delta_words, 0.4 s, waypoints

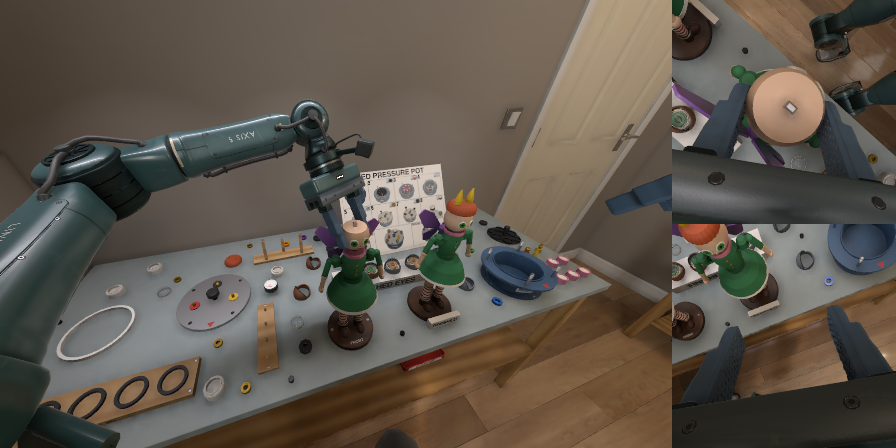R 381 124 243, -7 80 59, 99 0 13, 65. L 33 243 343, 39 86 -34, -68 2 -73, 53. Base. Camera 1286, 0 54 84, 100 0 0

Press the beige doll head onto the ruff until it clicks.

R right 0 L down 5 tipaway 0 close 10 B500500500
